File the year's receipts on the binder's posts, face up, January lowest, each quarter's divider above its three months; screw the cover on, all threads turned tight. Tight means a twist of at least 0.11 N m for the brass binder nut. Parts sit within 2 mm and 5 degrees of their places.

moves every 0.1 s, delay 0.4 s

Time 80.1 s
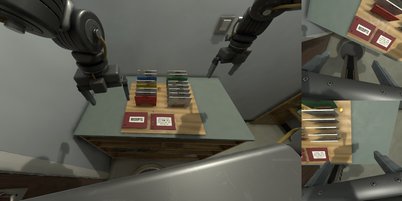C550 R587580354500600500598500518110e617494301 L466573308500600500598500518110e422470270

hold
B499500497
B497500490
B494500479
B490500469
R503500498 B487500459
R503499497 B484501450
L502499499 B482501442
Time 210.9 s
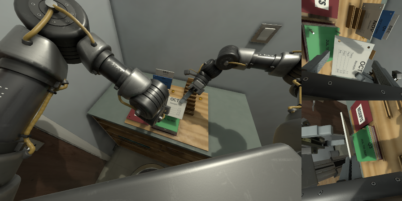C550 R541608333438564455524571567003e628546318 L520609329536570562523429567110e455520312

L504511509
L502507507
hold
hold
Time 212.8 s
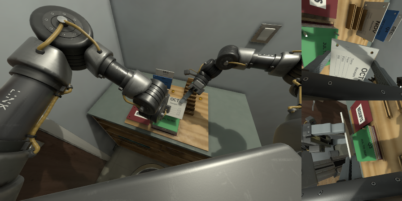C550 R541608333438564454523571567003e628546318 L522615334536570561523430567104e454526314

hold
hold
R500499500
R501497503
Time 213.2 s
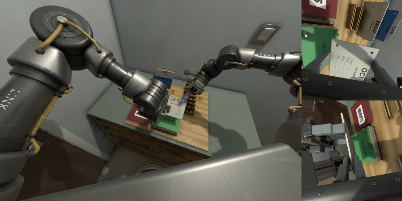C550 R541608334437563455523571567020e629546318 L522615334536570561523430567104e454526314

R501493507500500499500 L499500499499500501500
R501490517503500498500 L499504497495500502500
R498490526507500497500 L498508496490500503500
R493498531512500496500 L497512495485500505500
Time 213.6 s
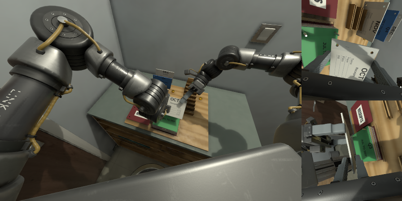C550 R541608334437563455523571567020e629546318 L522615334536570561523430567104e454526314

R487507532516500494500 L496514494483500506500
R485513532518500493500 L496515493481500506500
R484514532519500493500 L496515492481500506500
R484514531519500494500e483493511 L496514492481501506500
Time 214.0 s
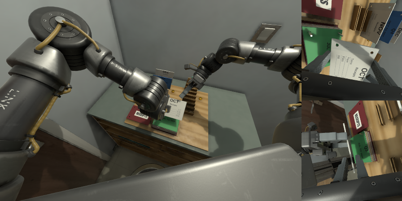C550 R541604342439568459525566571020e626543320 L522617333533577554525437573104e452526315

R484514531519500494500 L497514492482501507500
R484513531519500493500 L497514493482500507500
R484513531519500493500 L497514493482500506500
R485513531519501493500 L497514493483500505500
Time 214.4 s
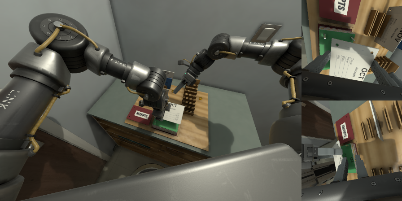C550 R535609354446581477530544585020e619540325 L520623330526591532530461587104e450529316

R486512529517501494500 L497512493485500505500
R489508521513500496500 L498508496490500504500
R493505513508500497500 L499504497495500502500
hold
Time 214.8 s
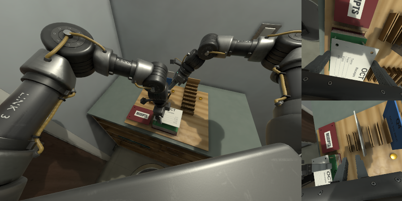C550 R528615369455589503533514593020e609539331 L519629327517598505533490594104e452534317

hold
R500500499501500500500
hold
hold
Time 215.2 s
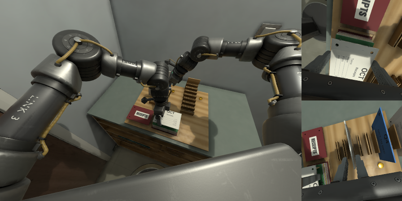C550 R525618375459590514533501594020e604539334 L518631325513599495533500594104e454536316

hold
R500502500 L500501500
R500506500 L500503500
R500513500 L500508500
R500518500e498507502 L500512500
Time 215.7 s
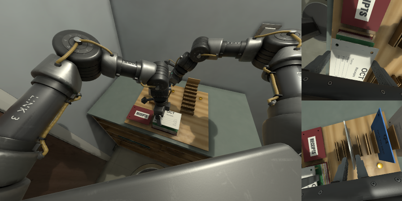C550 R525618375459590515533500594020e604539333 L518631325513599495533500594104e454536316

R499519500 L500515500
R499516500 L500514500
R500510499 L499509500
hold
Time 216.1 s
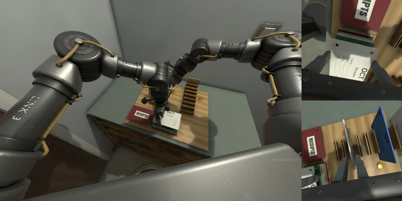C550 R525621375459590515533500594020e604542334 L518634326513599495533500594104e455538317

R500500500
hold
R499500500500500500480 L500500500500500500510
hold
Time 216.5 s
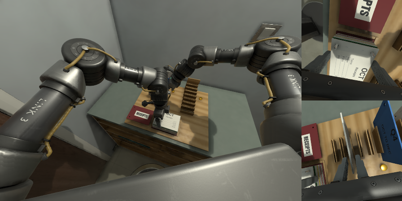C550 R525627375459590515533500594020e603544334 L518638326513599495533500594104e455541317

hold
hold
hold
hold
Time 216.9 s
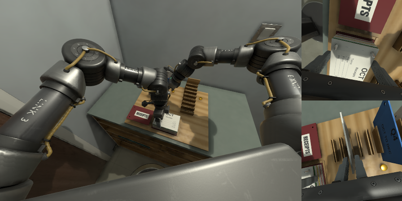C550 R525627375459590515533500594009e603544335 L518639326513599495533500594104e455541317

R500493499 L500489500502500499500
R500484500 L500478501505500498500
R500468500 L501473502510500497500
R500457499500500500500 L501475502515500495500e491475497
R502462495498500501500 L502477502518500494500e491478497
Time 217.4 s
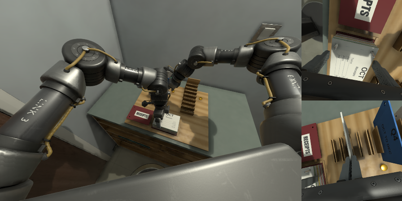C550 R525627375459590515533500594003e603544335 L518638326513599496533500594110e455541317

R504474489495500502500 L502478503519500493500e492481497
R508487480489500504500 L502479503519500493500
R512494471484500506500 L502479504519500493500
R514497465482500507500 L503479504519500493500
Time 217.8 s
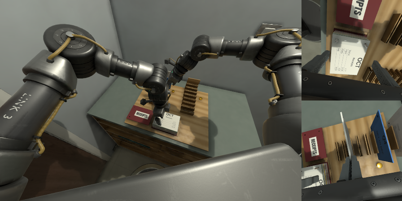C550 R525612375458590514533501594003e605536333 L519627327520597515533479592110e451531316

R515498463481500507500e522506488 L503478503519500494500
R515498462481500507500 L502478502518500494500
R515498462481500507500 L501479502517500494500
R515498462480500507500 L500484502514500495500
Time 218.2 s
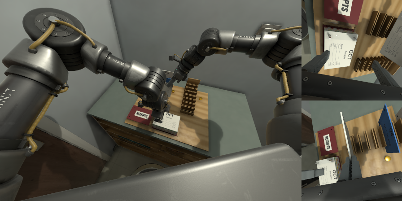C550 R528609366453588500533518593003e610536330 L520620328528589537530456584110e450526315

R514499463480499507500 L501490501509500497500
R514500463481499507500
R513500465482500506500
R510499473486500504500 L499500500500500500500
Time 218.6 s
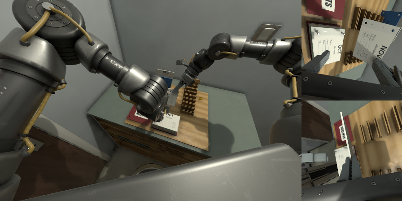C550 R535608351445580478530544584003e619539325 L520611329535574557525434571110e453521313

R505499484492500503500
R502500493
R500500497499500501500
L500500500
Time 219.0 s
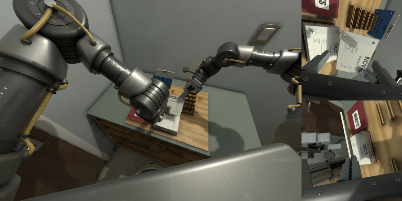C550 R540608335438566457525568569003e628546319 L520609329536570561524430567110e455519312

hold
hold
L501501501
L501504504
L502508508
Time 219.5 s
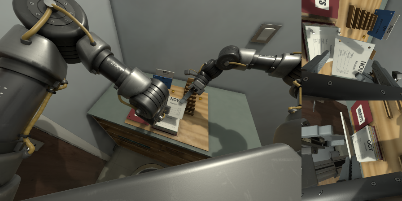C550 R541608333437563455524571567003e629547318 L521609329536570561524430567110e455519312

L503511511500501501500
L504510510
L502507507500500500500
R500500500
L500501500
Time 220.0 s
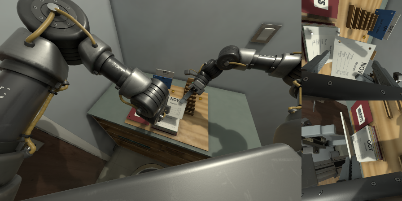C550 R541608333437563455524571567003e629547318 L521611331536570561524430567110e455521313

hold
L500500500500500500487
hold
hold
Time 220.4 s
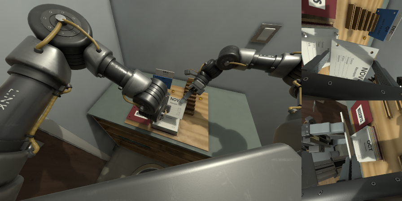C550 R541608333437563455524571567003e629547318 L522614334536571561524430567110e454525314

hold
hold
hold
R500500500500500500517 L500500500500500500490
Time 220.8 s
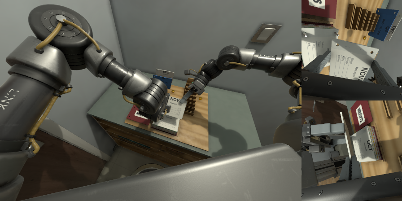C550 R541608333437563455524571567003e629547318 L522614334536571561524430567104e454525314

hold
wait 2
R500498501
R501495504
R502491513501500499500e493489504 L499501498497500501500
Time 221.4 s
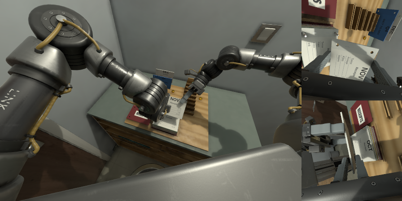C550 R541608334437563455524571567020e629547318 L522614334536571561524430567104e454525314

R503488527503500498500e487484510 L499505497493500502500
R502490541508499497500e481480515 L497509496489500504500
R500497551512499496500 L496513495485500505500
R498504555515500494500 L496515494483500506500
R497507558516501494500 L497514493482500506500
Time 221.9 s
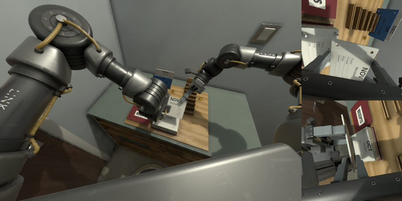C550 R542605337438564456524570567020e626543320 L522614334535573559525432569104e453525314

R497508557516500494500 L497514492482500506500
R497509557516500494500 L497514492482500506500
R497508557517500494500 L496515493482500506500
R497508557517500494500e468493514 L496515493482500506500
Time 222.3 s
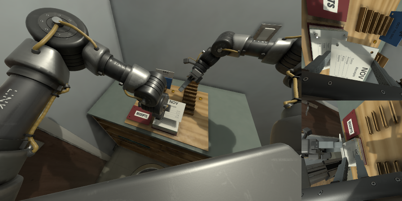C550 R542605357442574467527556578020e616537327 L521620331529586542530450581104e450527315

R497508558517501494500 L497514493483500506500
R497507558517501494500 L497514492483500506500
R497507557517500494500 L498511494486499505500
R497507556516500494500 L498507496491499503500
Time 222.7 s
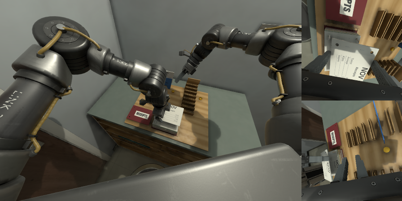C550 R541608381448584484531536588020e602535334 L520626329522596519533475591104e450532316

R497506546513501495500 L499503498495500502500
R498504532510501496500
R499503516506500498500
R500501506503500499500
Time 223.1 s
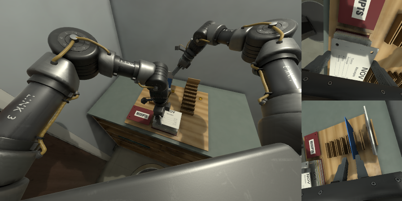C550 R540610401454589501532515593020e591535338 L519631326515599499534496594104e453535317

hold
hold
hold
R500503500 L500501500
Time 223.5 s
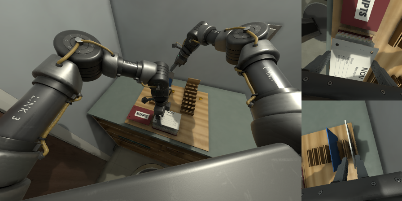C550 R539612415458590514533501594020e580538341 L519632326513599495534500594104e455536316

R500506500 L500503499
R500513500 L500507499
R500518500 L500511500
R500520500 L500513500
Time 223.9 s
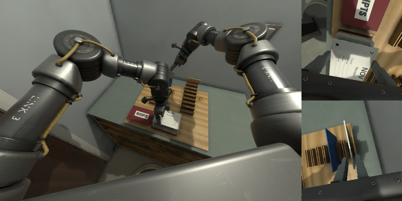C550 R539612415459590515533500594020e580538341 L519632326513599495534500594104e455536316

R500516500 L500513500
R499510499
R499504500 L499503499
hold
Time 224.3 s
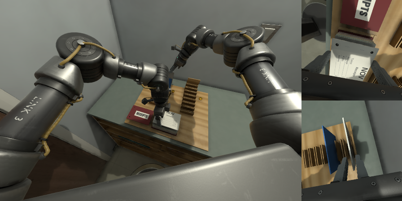C550 R539617415459590515533500594020e580542342 L519635326513599495534500594104e455539317

hold
hold
R500500499500500500480 L500499500500500500510
hold
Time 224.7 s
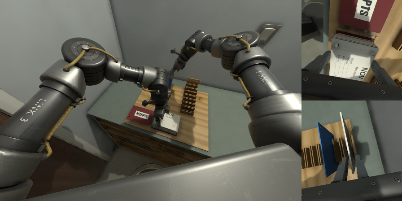C550 R539621415459590515533500594020e580544342 L519638326513599495534500594104e455541317

hold
R500499500
hold
hold
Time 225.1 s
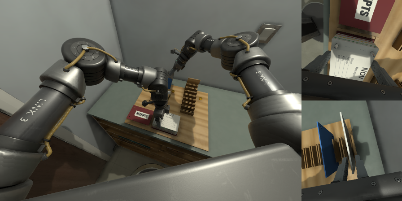C550 R539621415459590515533500594012e580544342 L518638326513599495534500594104e455541317

hold
hold
R500494500 L500491500502500499500
R500486500 L501483501505500498500
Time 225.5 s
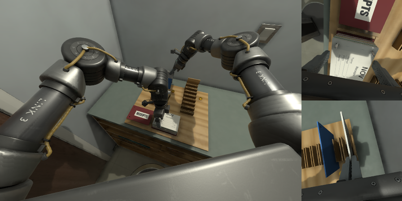C550 R539621415459590514533500594003e580544342 L518638326513599495534500594110e455541317

R500470500 L501478502510500497500
R500456499 L501478502514500495500
R500447498500500500500e500465494 L501478502517500494500
R500447495499500500500 L502479503518500493500e492480497
R500455483496500502500 L502480503518500494500
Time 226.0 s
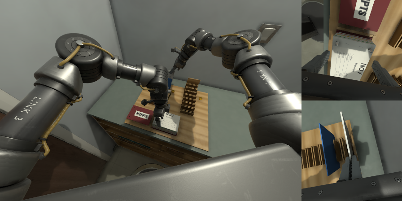C550 R539616415459590514533501594003e580541341 L519632326515599502534493594110e453536316

R500467470492500503500 L502480503518500494500
R502486459489500504500 L502480503518500494500
R502500453487500505500 L502479503518500493500
R502509450486500505500 L502479503517500493500
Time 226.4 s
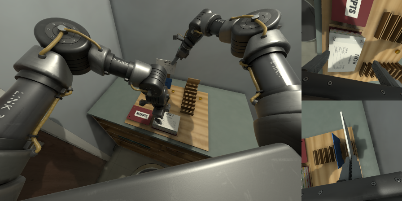C550 R539596412458590513534502594003e581527339 L520624327524594526532467589110e450529316

R501511449486499505500 L502479503517500494500
R501513448486499505500 L501482502515500495500
R502512448486500505500e534512488 L501486501512500496500
R502512449486500505500 L501492500507500497500
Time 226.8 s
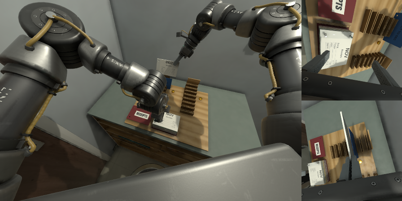C550 R539593395453588499533519592003e594525334 L520615329532582548527444578110e451523314

R501513449486500505500 L500497500503500499500
R501514449486500505500
R501513449486500505500
R501513448486500505500
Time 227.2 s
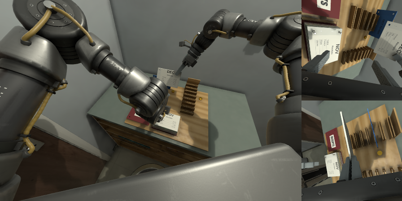C550 R540597374447583483531538587003e608529330 L521609329537570561524430567110e455520312

R501513448487500505500e527521484
R501513449487499505500e524518485
R501512453487499505500
R501509465490500504500
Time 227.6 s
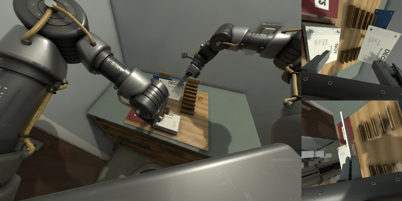C550 R541602356443576470529553579003e617536326 L520609329537570561524429567110e455519312

R501506478494500502500
R500502490497500501500
hold
hold
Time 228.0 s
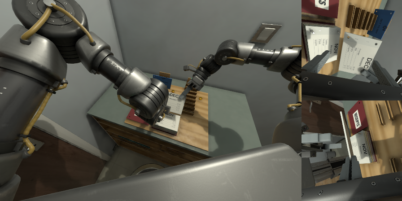C550 R541607336438565456524569568003e627545319 L520609329536570561524429567110e455519312

hold
hold
L501501502
L501504505
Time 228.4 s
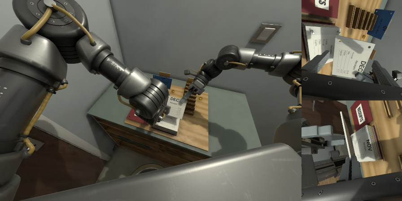C550 R541608333438564454524571566003e629546318 L520609329536570561524429567110e455519312

L502508509499500500500
L503511511
L503510510
L502507506
L501503502
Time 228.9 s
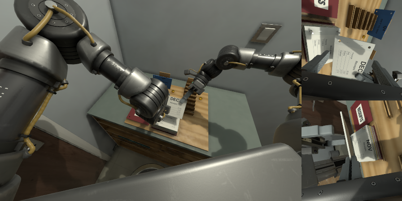C550 R541608333438564454524571566003e628546318 L521610331536570561524429567110e454522313

hold
hold
L500500500500500500487
hold
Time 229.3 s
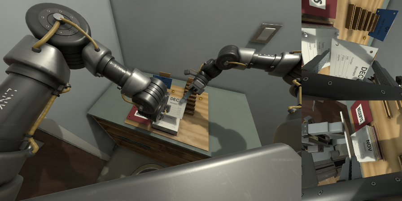C550 R541608333438564454524571566003e629546318 L522614334536571561524430567110e453525314

hold
hold
hold
hold
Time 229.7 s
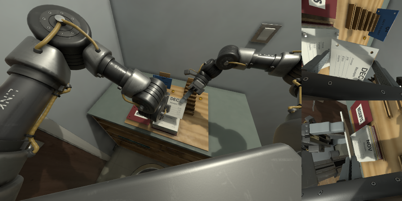C550 R541608333438564454524571566003e629546318 L522614334536571561524430567105e453525314

R500500500500500500517 L500500500500500500490
hold
hold
hold
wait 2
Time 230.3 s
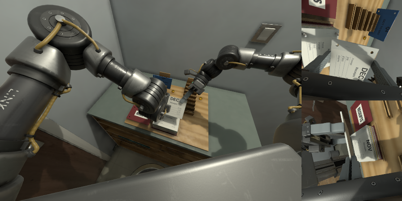C550 R541608333438564454524571566004e629546318 L522614334536571561524430567104e453525314

R500498501
R501495504
R502491514502500500500 L499502498497500501500
R502489528505500499500 L498506496492500503500
R500492540510500496500 L497510495488500504500
R495500548514500494500 L496513495484500505500
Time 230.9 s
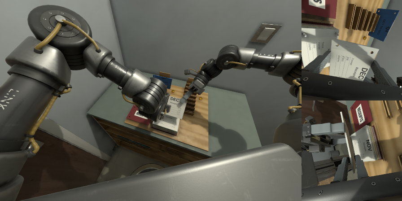C550 R541607334438564454524571566020e629546318 L522614334536571561524430567104e453525314

R492507552518500494500 L496515494482500506500
R491511553519500493500e473487517 L497515492481500507500
R492512552519500493500e473489516 L497515492482500507500
R492511552519500493500e473491515 L497515492482500506500
